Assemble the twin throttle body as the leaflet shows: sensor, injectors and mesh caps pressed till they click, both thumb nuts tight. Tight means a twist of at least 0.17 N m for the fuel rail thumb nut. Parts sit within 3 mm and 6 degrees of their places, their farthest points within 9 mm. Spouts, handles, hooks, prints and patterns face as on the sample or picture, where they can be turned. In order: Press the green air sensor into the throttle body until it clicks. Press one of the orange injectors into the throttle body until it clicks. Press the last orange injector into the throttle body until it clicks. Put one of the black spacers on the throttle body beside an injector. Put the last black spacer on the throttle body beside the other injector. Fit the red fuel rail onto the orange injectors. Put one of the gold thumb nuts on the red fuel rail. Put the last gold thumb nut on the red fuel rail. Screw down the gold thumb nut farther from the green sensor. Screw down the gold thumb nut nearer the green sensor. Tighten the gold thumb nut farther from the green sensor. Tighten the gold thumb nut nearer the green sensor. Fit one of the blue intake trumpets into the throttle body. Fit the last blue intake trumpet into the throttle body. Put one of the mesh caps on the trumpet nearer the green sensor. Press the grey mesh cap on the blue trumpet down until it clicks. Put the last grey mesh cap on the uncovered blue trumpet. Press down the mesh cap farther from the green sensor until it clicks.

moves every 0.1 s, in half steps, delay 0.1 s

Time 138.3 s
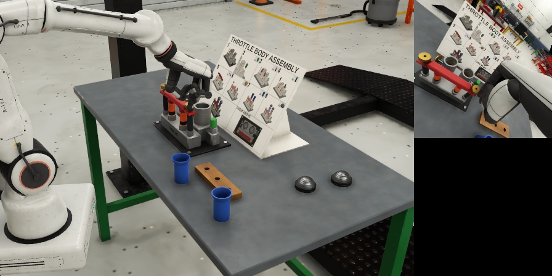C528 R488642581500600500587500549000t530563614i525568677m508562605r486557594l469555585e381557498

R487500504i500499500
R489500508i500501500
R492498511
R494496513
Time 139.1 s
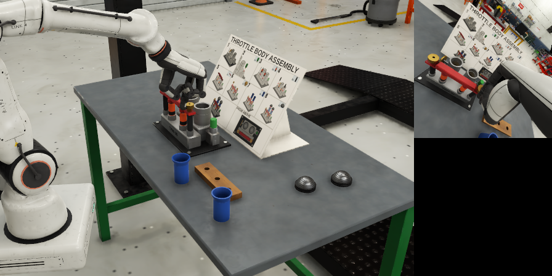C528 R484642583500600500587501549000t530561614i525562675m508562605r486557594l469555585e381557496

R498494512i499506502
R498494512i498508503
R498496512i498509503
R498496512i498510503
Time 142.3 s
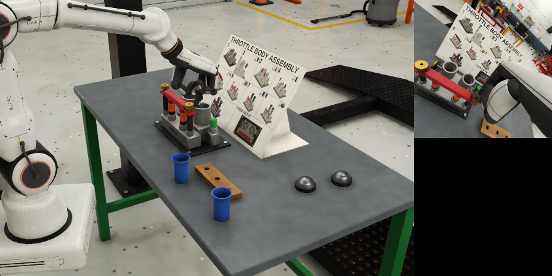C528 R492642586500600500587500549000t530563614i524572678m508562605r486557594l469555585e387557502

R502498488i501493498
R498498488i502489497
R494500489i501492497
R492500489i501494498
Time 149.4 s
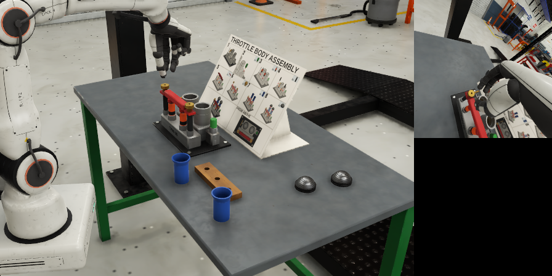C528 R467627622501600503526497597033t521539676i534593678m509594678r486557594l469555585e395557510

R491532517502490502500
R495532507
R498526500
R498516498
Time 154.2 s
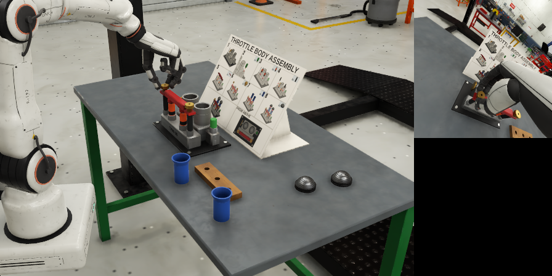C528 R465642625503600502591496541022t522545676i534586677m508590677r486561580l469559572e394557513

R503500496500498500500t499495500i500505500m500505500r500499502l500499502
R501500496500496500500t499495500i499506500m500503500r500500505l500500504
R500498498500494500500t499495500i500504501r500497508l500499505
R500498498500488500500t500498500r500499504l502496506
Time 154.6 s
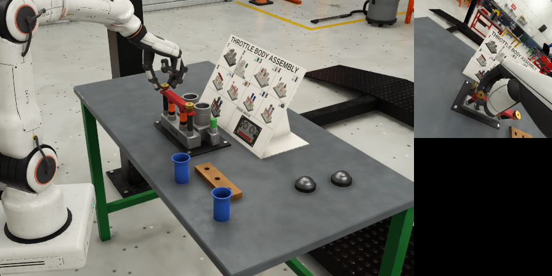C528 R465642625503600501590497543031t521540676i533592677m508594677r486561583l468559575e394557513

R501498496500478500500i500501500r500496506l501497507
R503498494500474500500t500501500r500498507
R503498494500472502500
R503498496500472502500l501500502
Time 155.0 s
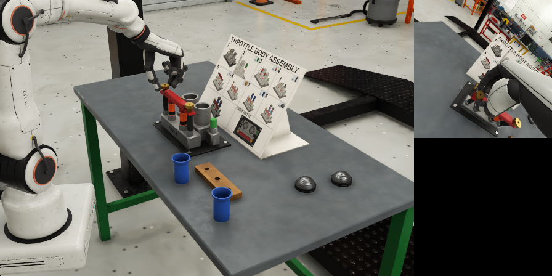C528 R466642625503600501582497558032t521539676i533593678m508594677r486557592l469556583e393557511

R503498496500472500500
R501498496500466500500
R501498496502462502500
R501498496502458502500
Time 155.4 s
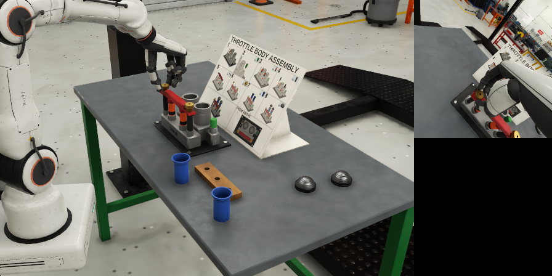C528 R466641625502600501562498578032t521540676i533593678m508594677r486557594l470556584e393557509

R500498498502462500500t500503500i500498500m500498500
R500498500502480500500t500508500i500493500m500492500
R500498498t501500500i500499500m501500500
Rt501510498i499496499m500496499r500500498l500500499
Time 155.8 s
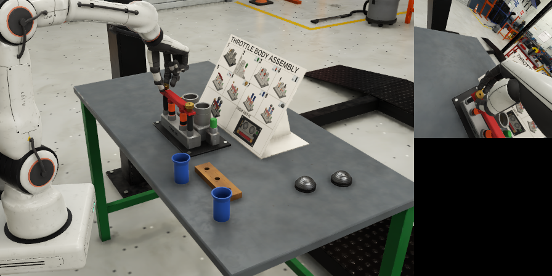C528 R466641625502600502547497588024t521544676i533589678m508589678r486557594l470556584e394557510

R498498498502504500500t502524492i498490497m500491496r500500496l500500496
R498498498500506500500t504536486i498483494m499483493r500500496l501501496
R500498498500508500500t503529489i498485495m499489495r500500496l501501496
R500498500500522500500t504531488i498482494m499490496r500500496l501501496
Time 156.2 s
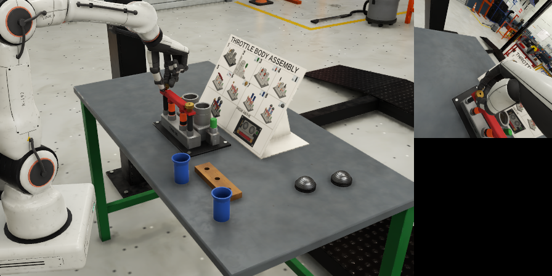C528 R466641624501600502550498587017t521548675i534589677m508583675r486557590l470556581e394557509

R500498500500536500500t505535486i497481494m500490496r500500496
R500498500500540500500t506535485i497481493m500491496r500501496l500501497
R500498500500542498500t508537485i496479493m500489496r500501496l500501497
R500498500498542498500r499501496l500501497
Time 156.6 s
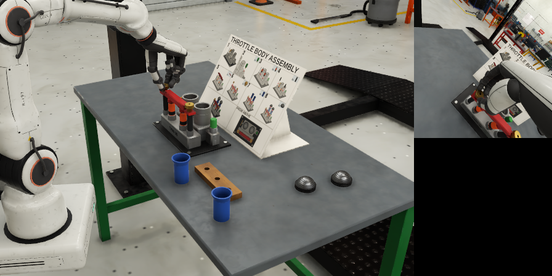C528 R466642624501600502573498568014t517549675i535588677m508583675r486557584l470558576e393557509

R502498500498544498500
R502498500498544500500t513536485m500488495r499501497l500501498
R502498500500540500500
R502498500500524498500t516534487i496481493m500490496r500502498
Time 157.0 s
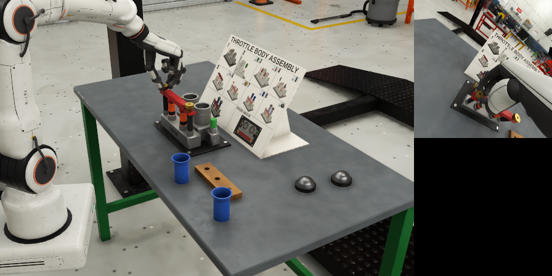C528 R466642624502600501589498546012t513550674i535586677m508582675r486558581l469559573e394557512

Rt517533487i495482493m499491496r500502499l500501499
Rt518532488i495483494r500502499
R504498501t518530488m499492496r500502499
R500498498500500500500t519530489i496483494m500493497
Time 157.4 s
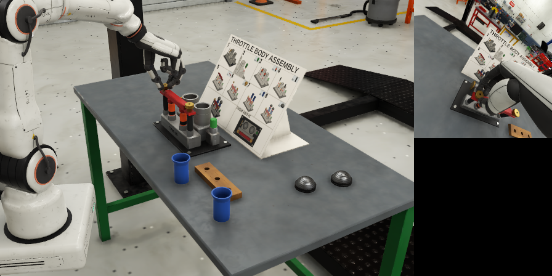C528 R466642624503600501592497540013t514550675i534587677m508581675r486560579l469560572e394557513

hold
hold
hold
R500498498500500500500t519530488i496481493
hold
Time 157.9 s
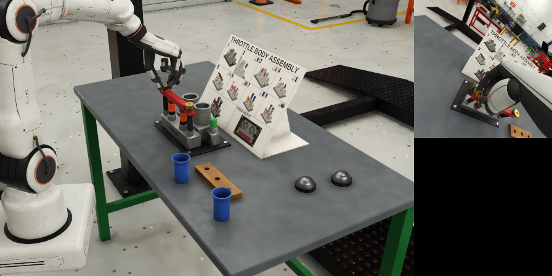C528 R466641624503600501591497541013t515550675i534588678m508581675r486561579l469560572e394557513

hold
hold
R502498500t516527490i496482494m500495498
R504498503500504500500t508512497i498492498m500498499
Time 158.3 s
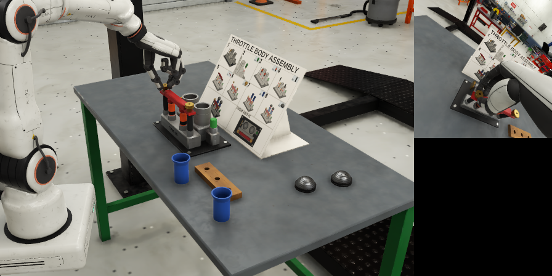C528 R466641624503600501591497542013t517550675i534588678m508580675r486561579l469560572e394557513

Rt500500499i500501500m500501500
Rt500499500
R502498500500500500500t501499500i500502500m500502500
R502498500t502500500i500503500m500503500
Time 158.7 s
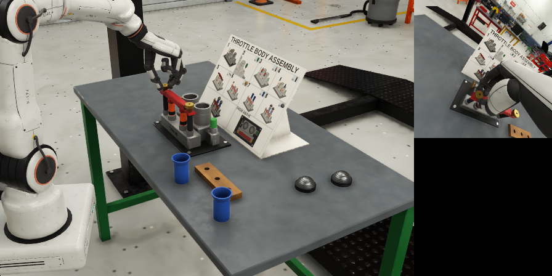C528 R466641624502600500591498541018t515546675i534589678m508581675r486561579l469560572e394557513

R500498500500498500500t502498500i500504500m500505501
R500496498500496500500t504497500m500505501r500499502l500499502
R500484498t506494501i500503500m501507502r500498506l500499504
R501468494t506494501i500501500m501507502r500498505l501498506
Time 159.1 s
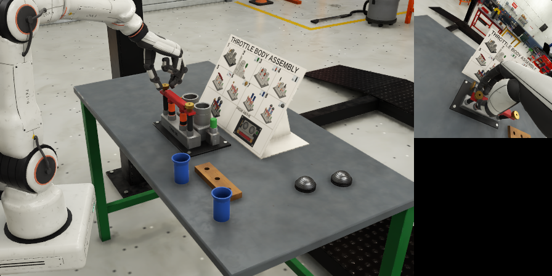C528 R466641624502600500590498543025t517543676i534593678m508587676r486560580l468559573e394557513

R509454479502496500500t503496501r500498509l502497508
R523450459502492500500t501499500m500503501r500499506l501498505
R534458437500488500500r500500505
R543472422500486500500t500501500r500500503l500500502
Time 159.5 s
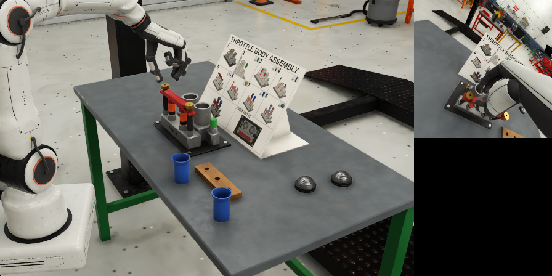C528 R470631619502600501588498547034t521538676i534594678m509593678r486558589l469556581e392557509

R548480414500484500500r500500503l500500502
R548484414500484500500l501500502
R548492414500484500500r500499502l501500502
R545500418500484500500l501499501
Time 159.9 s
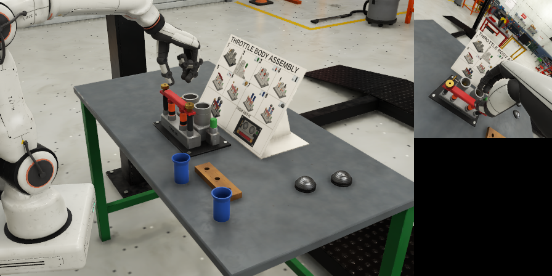C528 R482627598502600502581497558033t522539677i534594678m509593678r486558593l470556584e385557499

R537520431498486500500l500499501
R526538451498492498500
R512542474498496498500
R504530490
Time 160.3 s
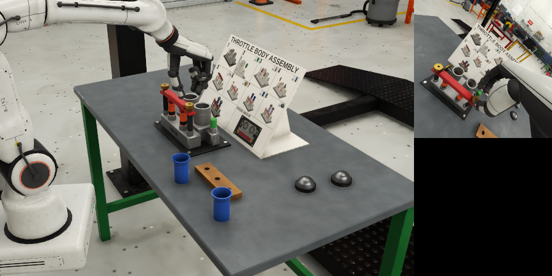C528 R488633588502600502577497564033t522539677i534594678m509593678r486557594l470555584e383557499

R501516496
R500506498500500500500
hold
hold
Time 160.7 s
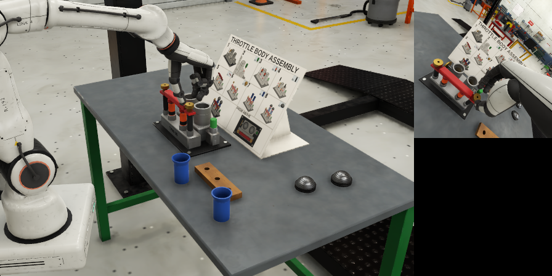C528 R488637587502600502576497564033t522539677i534594678m509593678r486557594l469555584e383557499

R496508499
R494516499
R496522497
R496520497t500502500i500498500m500498500
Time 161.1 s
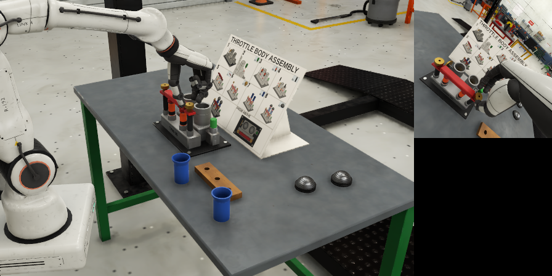C528 R487639587502600502576497564033t522539677i534594678m509593678r486557594l469555584e383557499

R498512498t500508500i500492500m500492500
R498502498500502500500t500501500i500498500m501500500
Rt501511498i499496499m500496499r500501498l501501499
R500498498500504500500t502524492i498490496m499490495r500500496l501501496
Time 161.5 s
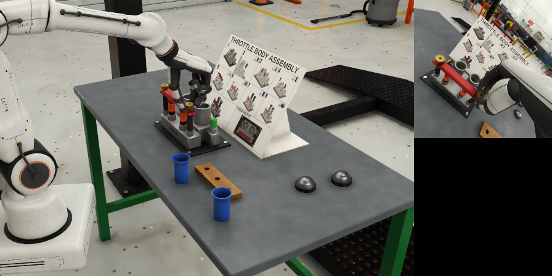C528 R487641587502600502577497564025t522543677i534589678m509590678r486557594l470555584e383557499

R500498498t504538485i497482494m499481492r500500496
R500498500500506500500t504539484i497483494m499482492r500500496l501501496
R500496500500520500500r499500496l501501497
R500496500500534498500t504537485r499500496l501501497
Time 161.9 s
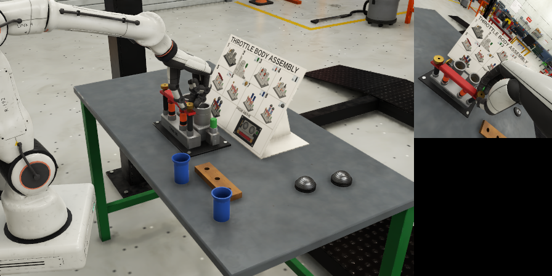C528 R487642587501600502580498560017t522548675i533586677m508586676r486557589l470557580e383557499

R500498500500544498500r500501496l500501497
R500498500500548500500r500501496l500500497
R502498500500550500500r500501496l500501497
R502498500498550500500
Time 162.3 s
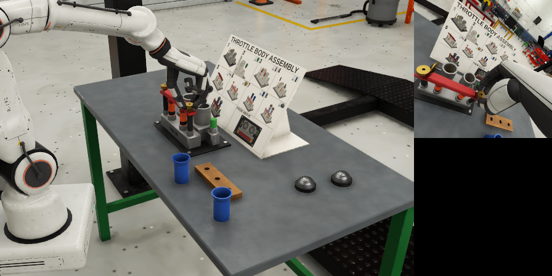C528 R487642587502600501595498531017t520548675i533586677m508587677r486558584l470558576e384557498

R502496500498550498500r499501497l500501497
R502496500498550498500
R502496498498550500500t507537484r500502498l500501498
R502496498498550500500
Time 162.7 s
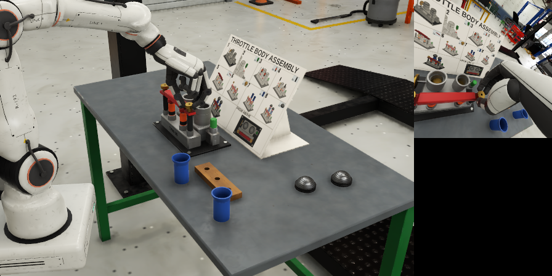C528 R487642588503600500599497489017t518548675i533586677m508587677r486559580l469559573e391557505

R503496496500536500500
R501496496t509537485r499502499
hold
R501496496498502500500
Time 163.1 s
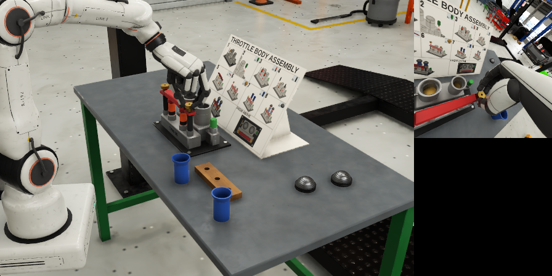C528 R487642588503600499597497474017t518548675i533585676m508588677r486561579l469560572e393557509

hold
R498498498500500500500t511537485m499481492
hold
hold
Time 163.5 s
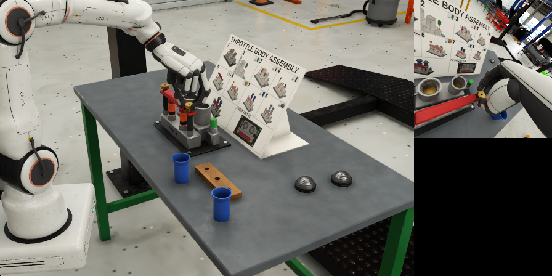C528 R487642588503600499597497474017t518548675i533585676m508588677r485561579l469560572e393557509

hold
hold
R498498498500500500500
Rt512537484m500481491
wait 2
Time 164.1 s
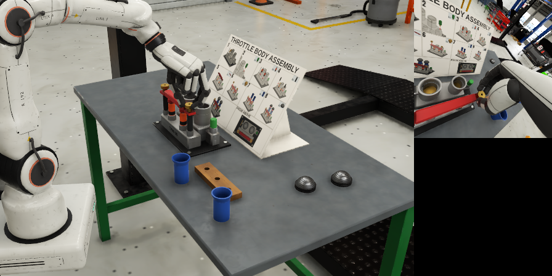C528 R487642588503600499597497475017t519549675i533585677m508588677r485561579l469560572e393557509

R501498496t507523492i498490497m500488495
R503496494t498504499i500498499m500498499r501500500l499500500
Rt497499500i500501500m500501500
Rt497499500i500502500m499501500
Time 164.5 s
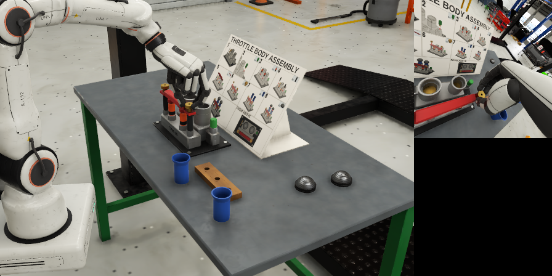C528 R487642588503600499597497475018t521548676i534586677m509588677r486561579l468560572e393557509

R501498496500500500500t498499499i500502500m499502500
Rt498499499i500503500m500502500r499500500l501500500
R501498496500498500500t499498499i500504500m500503500
R498498498500494500500i500502500m500501500
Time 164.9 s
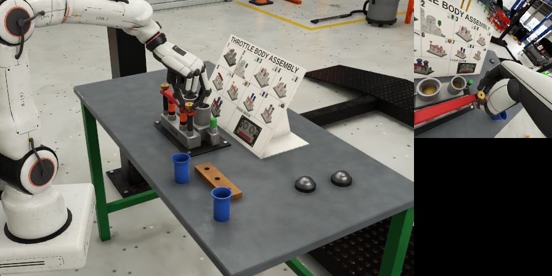C528 R487641587502600499597497475024t519544676i534588677m508591678r486561579l468560572e393557509

R498498498500482500500t499499500i500499500
R501498496500470500500t500498500r500499502l501499502
R501498494500464500500t501497501i500501501m501501500r500496505l501498505
R501498494502460500500t502498501i500503501r500497509l502497508
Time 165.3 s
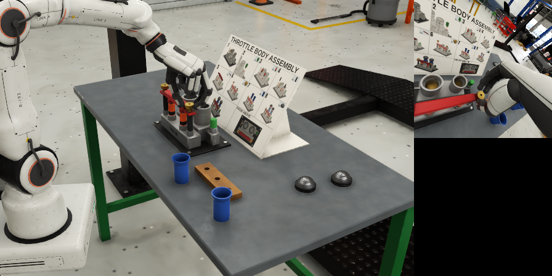C528 R487641587502600498599497488027t518543675i534589677m508592677r486561580l468559572e391557506

R501498496502452500500t502498501r500499506l501499504
R501498496502444500500r500500504l501497505
R499498496502444500500i500501500r500500503l501498504
R499498496502452498500
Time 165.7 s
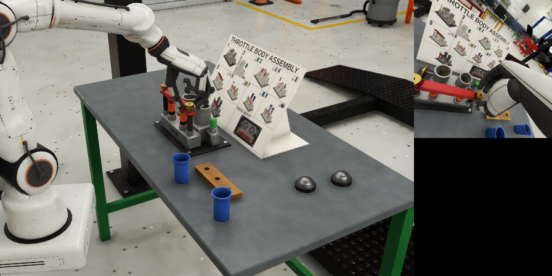C528 R487642587502600499595499530031t521540676i534592678m509593678r486558588l469555580e385557499

R501496496502456498500t501500500r500500503l501500502
R501498496502460500500t501502500i500498500m500498500r500500504l500501502
R500498498504476501500t501508500i500492500m500492500
R500498500504494501500t500503500i500499500m500499500
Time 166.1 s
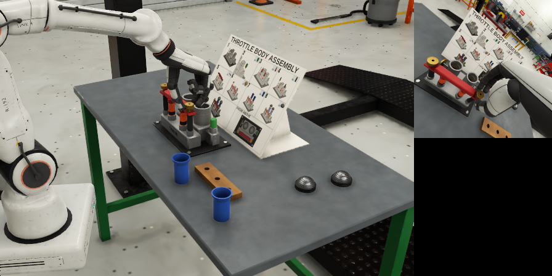C528 R487641586502600501582498558030t521541676i534592678m509592678r486557593l470555584e383557499

R500498498502504500500t501515496i499494498m500493497r500500498l501501498
Rt503529490i498487495m499488494r500500496l501501496
R500498498500504500500t504539484i497481493m499482492r500500496
R500496500500506500500i497482494m499485494r500500496l501501496
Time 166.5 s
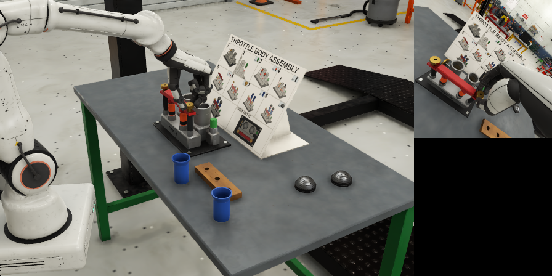C528 R487642586502600502582498557019t521547675i534588677m509586676r486557592l470556582e383557499

R500496500500520500500t505537485i497481494r500500496l501501497
R500496500500536500500r500500496l501501497
R500498500500544500500r500501496l500501497
R502498500498546500500m500485493r500501496l500500497
